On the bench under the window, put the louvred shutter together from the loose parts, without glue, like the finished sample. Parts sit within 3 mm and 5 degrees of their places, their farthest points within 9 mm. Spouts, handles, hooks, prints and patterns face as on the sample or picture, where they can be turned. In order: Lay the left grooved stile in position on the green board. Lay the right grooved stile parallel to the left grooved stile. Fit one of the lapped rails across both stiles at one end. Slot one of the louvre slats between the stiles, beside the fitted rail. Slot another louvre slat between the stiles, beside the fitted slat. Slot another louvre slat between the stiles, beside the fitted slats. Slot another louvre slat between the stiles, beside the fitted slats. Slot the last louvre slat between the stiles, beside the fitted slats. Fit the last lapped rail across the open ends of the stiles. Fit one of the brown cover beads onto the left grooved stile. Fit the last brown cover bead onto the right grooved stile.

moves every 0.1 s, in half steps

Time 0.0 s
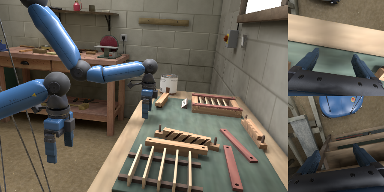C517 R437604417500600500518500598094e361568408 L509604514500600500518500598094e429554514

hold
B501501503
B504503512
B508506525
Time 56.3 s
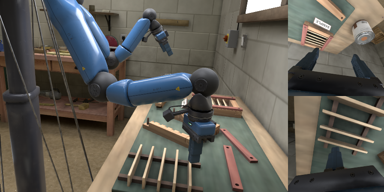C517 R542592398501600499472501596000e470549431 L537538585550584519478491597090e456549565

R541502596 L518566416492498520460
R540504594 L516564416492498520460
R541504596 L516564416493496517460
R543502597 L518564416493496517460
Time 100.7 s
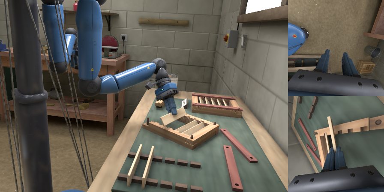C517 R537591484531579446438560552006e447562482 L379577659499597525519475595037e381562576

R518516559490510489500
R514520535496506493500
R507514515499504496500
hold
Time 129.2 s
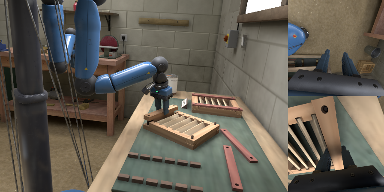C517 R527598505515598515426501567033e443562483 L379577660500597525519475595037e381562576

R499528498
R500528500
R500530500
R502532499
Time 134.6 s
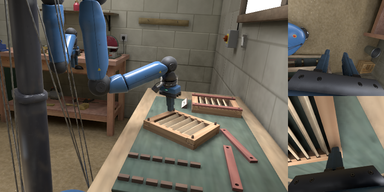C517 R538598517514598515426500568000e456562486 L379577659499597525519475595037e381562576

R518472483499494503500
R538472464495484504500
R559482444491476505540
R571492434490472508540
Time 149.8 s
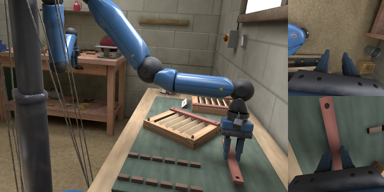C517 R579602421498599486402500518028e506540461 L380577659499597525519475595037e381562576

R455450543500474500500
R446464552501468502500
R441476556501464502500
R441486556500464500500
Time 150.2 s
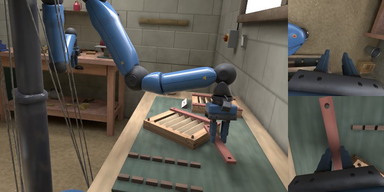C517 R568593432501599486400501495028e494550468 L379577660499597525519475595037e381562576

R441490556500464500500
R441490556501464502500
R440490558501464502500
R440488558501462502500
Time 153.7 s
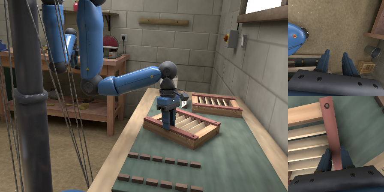C517 R531599467510599491433500426028e449562484 L379577659499597525519475595037e381562576

R500500500500500500500
hold
hold
hold
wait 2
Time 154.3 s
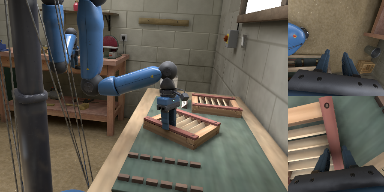C517 R531599467510599491433500426037e449562484 L379577659499597525519475595037e381562576

R497482499
R497466499
R500462500
R502464499
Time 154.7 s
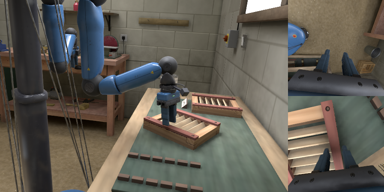C517 R531593467510599491433500426037e451562484 L379577660499597525519475595037e381562576

R502478499
R500494500
hold
hold
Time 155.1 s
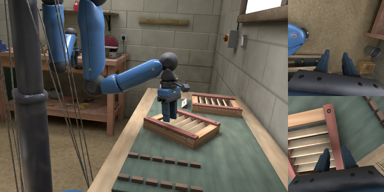C517 R531591467510599491433500426037e452562484 L379577659499597525519475595037e381562576

B499499495
B496496482
B492492465
B489489450
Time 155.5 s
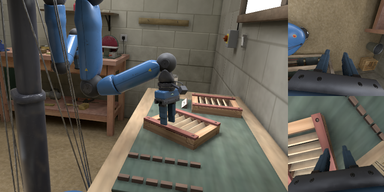C517 R527590455510599490428500431037e450562479 L390577658501597525526476593037e384562575

B487487441
B486487440
B488488446
B491491458
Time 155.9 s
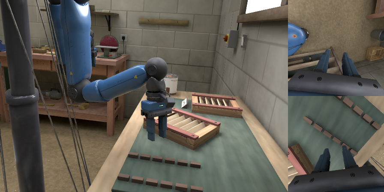C517 R514591424508599489417500445037e442562463 L415576648506597525542475587037e395562569

B495495475
hold
hold
hold
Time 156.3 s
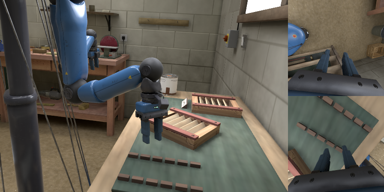C517 R512591422508599488415500447037e440562459 L418577648506597524545475586037e397562567

hold
hold
hold
hold
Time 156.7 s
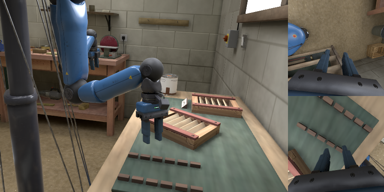C517 R512591421507599488415500447037e440562459 L418577647506597525545475586037e397562568

hold
hold
R502494518500498500500
R504490537502496499500
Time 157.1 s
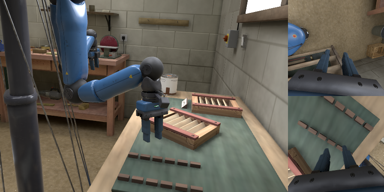C517 R512590424508599489416500446037e440562459 L418577648506597524545475586037e397562567

R505492559503492497500
R507496578505488496463
R510498592507488496500
R511502600507488496500
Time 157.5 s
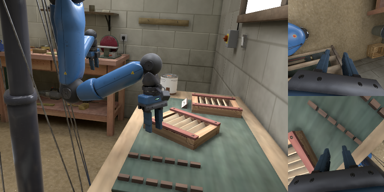C517 R514589442511599493421505439028e436562460 L418577648506597525545475586037e397562567

R509502602507486496500
R511502600509486495500
R510504598509488495500
R509504596508488497500
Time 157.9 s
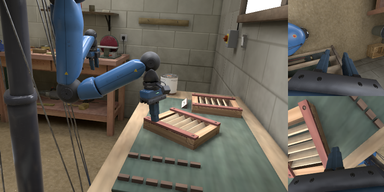C517 R516590464515599499427510432000e433562459 L418577648506597525545475586037e397562567

R509504590508488497500
R509504582508488497500
R506506561506490498500
R505508540504494499500
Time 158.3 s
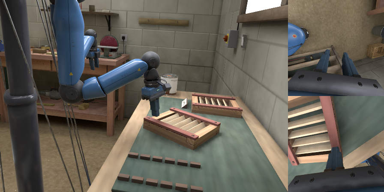C517 R517591479516599503433513427000e436562459 L418577648506597525545475586037e397562567

R503506522
hold
hold
hold
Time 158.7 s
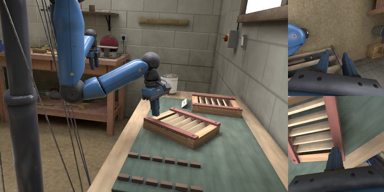C517 R518592481516599504433514427000e436562459 L418577648506597525545475586037e397562567

hold
R500508500
R500518500
R500524500501498497500
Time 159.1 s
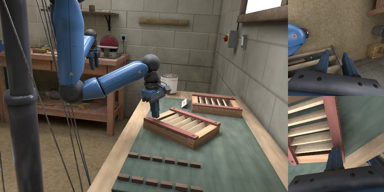C517 R518594481517599504434514427000e436562458 L418577648506597525545475586037e397562567

R501522502
R501522502
R500520500
R502524499
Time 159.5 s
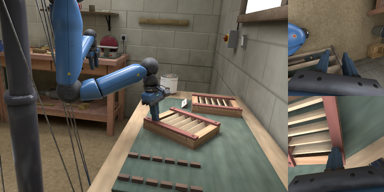C517 R518597481518598505434516426000e434562458 L418577648507597525545475586037e397562567

R503528501
hold
hold
R502518499
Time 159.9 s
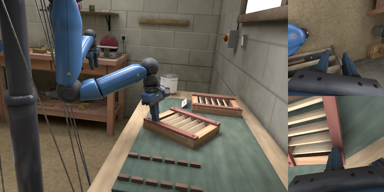C517 R518597481518598505434516426000e434562458 L418577648507597525545475586037e397562567

R500508500
R500496500
R500484500
R500484500
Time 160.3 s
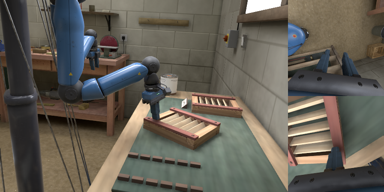C517 R518595482517598505434515426000e435562458 L419577648506597525545475586037e397562568

R497492499
hold
hold
hold
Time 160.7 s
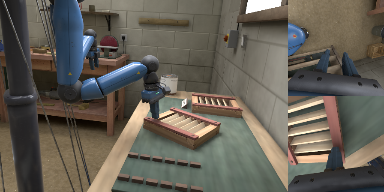C517 R518595481517598505434515426000e435562458 L418577648506597525545475586037e397562567

hold
hold
R500500500
hold
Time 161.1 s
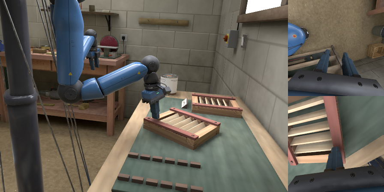C517 R518595481517598505434515426000e435562458 L418577648506597525545475586037e397562567

hold
R501486496503500495500
R503470490502500489500
R501456477504500480500
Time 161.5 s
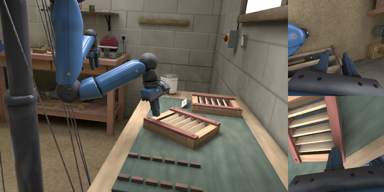C517 R518590480524597506435521426000e433562458 L418577648506597525545475586037e397562567

R497446461504500475540
R492438446502500480540
R490434438498502488540
R490436440496502493540
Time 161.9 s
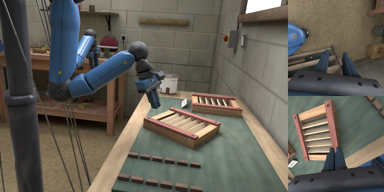C517 R516576468536593507438530427013e426561458 L418577648507597525545475586037e397562567

R493442448494500494540
R495454461496500495540
R498468475497500497540
R499484490497500499540
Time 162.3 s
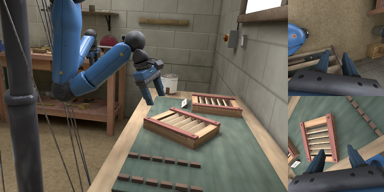C517 R516567460540592504440530426071e428562460 L418577648506597525545475586037e397562567

R499494496500500500530
hold
hold
hold
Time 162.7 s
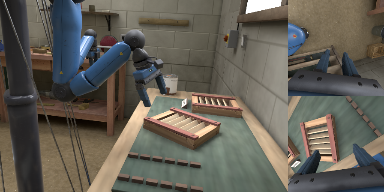C517 R515567460539592505440530426094e429562460 L418577648506597525545475586037e397562567

hold
hold
hold
hold
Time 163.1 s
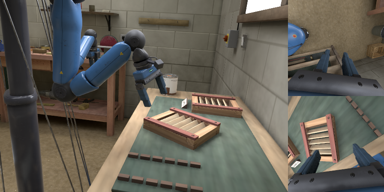C517 R515567460539592505439530426094e429562460 L418577648506597525545475586037e397562567

hold
hold
hold
hold
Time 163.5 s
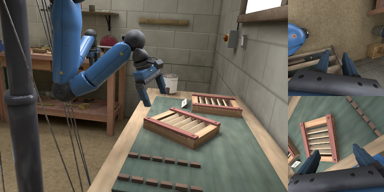C517 R515567460539592505439530426094e429562460 L418577648506597525545475586037e397562567

done
